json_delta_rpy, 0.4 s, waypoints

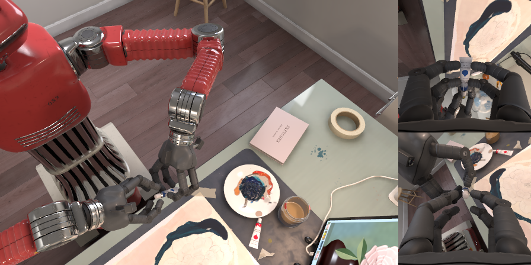R 582 128 914, 4 77 -64, 82 -39 -41, 21, tips 19 -19 146, 18 18 146, -18 18 147, -18 -19 146. L 596 171 890, 35 -53 -78, 94 22 27, 16, tips 18 17 130, 18 -14 130, -18 -13 130, -18 14 130. Camera 834 84 1603, -40 31 -86, 62 79 -1

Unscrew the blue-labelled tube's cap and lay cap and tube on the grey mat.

{"right": {"position": {"x": 1.1, "y": -1.5, "z": -0.6}, "rotation": {"roll": 0.0, "pitch": -0.1, "yaw": 0.1}, "grip": 0.09, "thumb": {"thumb_x": 0.0, "thumb_y": 5.0, "thumb_z": 0.0}, "index": {"index_x": 0.0, "index_y": -4.0, "index_z": 0.0}, "middle": {"middle_x": 0.0, "middle_y": -5.0, "middle_z": 0.0}, "ring": {"ring_x": 0.0, "ring_y": 5.0, "ring_z": 0.0}}, "left": {"position": {"x": -0.1, "y": 0.0, "z": 0.1}, "grip": 0.00, "thumb": {"thumb_x": 0.2, "thumb_y": -7.2, "thumb_z": -4.2}, "index": {"index_x": -2.0, "index_y": 12.0, "index_z": -7.0}, "middle": {"middle_x": -2.0, "middle_y": 8.0, "middle_z": -5.0}, "ring": {"ring_x": -2.0, "ring_y": -10.0, "ring_z": -6.0}}}
